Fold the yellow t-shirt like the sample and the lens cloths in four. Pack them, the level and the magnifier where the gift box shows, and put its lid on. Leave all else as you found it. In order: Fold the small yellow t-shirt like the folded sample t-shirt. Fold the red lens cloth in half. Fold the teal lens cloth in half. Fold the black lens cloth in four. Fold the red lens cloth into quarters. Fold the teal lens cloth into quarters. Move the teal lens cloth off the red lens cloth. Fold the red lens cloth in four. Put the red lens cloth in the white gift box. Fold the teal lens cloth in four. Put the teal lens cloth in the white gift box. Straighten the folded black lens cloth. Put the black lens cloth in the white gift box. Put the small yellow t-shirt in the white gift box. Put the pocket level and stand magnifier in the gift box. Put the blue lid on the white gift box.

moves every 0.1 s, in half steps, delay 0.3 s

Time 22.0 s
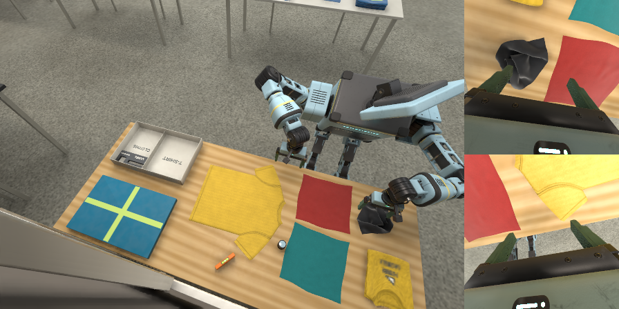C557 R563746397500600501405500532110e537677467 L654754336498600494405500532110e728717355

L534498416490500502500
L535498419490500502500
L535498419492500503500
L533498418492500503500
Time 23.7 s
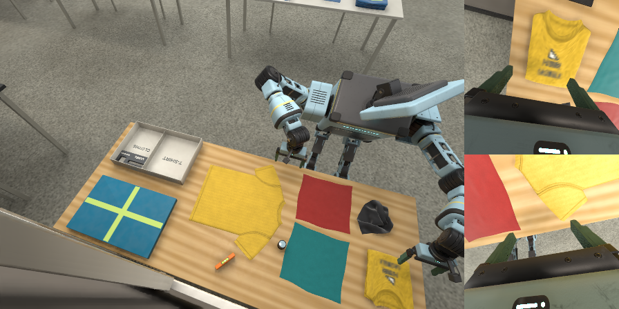C557 R563746396500600501405500532110e537677467 L675752281492597476405500532110e725716355

E390512
E377514
E381513
E402511
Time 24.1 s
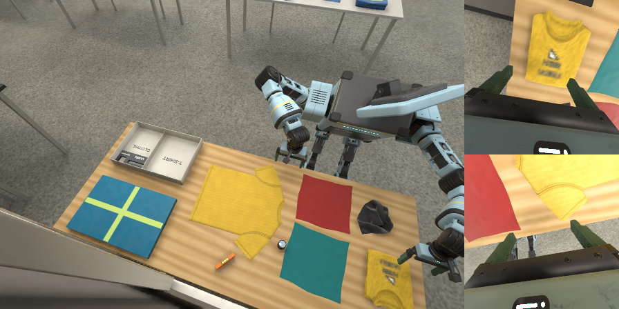C557 R563746396500600501405500532110e537677467 L675752281492597476405500532110e725716355

E436507
hold
hold
hold
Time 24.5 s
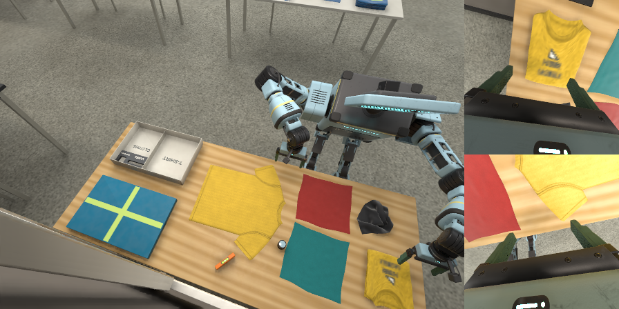C557 R563746396500600501405500532110e537677467 L675752281492597476405500532110e725716355

hold
hold
hold
hold
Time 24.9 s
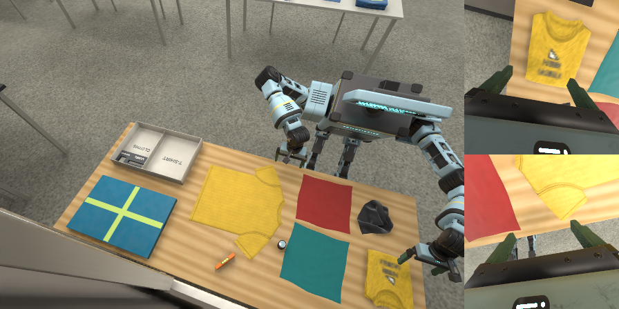C557 R563746396500600500405500532110e537677467 L675752281492597476405500532110e725716355

B500499500
B500497500
B501494500
B502491500
B502489500
B502487500
B502484500
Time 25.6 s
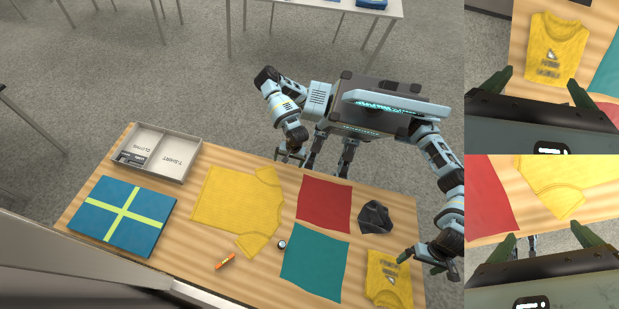C557 R561746397500600500405499532110e535677467 L673752282492597476405500532110e723716355

B502482500
B503479500
B504477500
L500500500 B504475501
